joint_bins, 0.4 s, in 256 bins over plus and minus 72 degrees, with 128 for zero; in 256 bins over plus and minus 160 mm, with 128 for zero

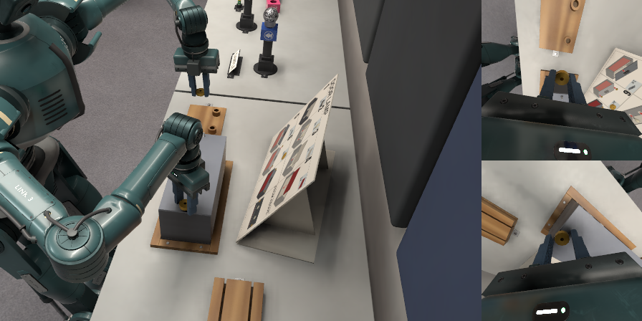R joints 80 38 -80 110 -96 97 -158, 419 -127 134, 0 0 -100, -76 65 0, 35. L joints 109 61 -104 123 -85 86 149, 392 239 186, 9 1 -100, 99 -5 9, 24. Torso joints 425. Base. Camera 573 -832 927, -4 74 -67, 99 10 5

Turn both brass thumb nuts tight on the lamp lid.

128 128 128 128 128 128 128 81 125 98 130 111 138 127 140 0 128 128 128 128
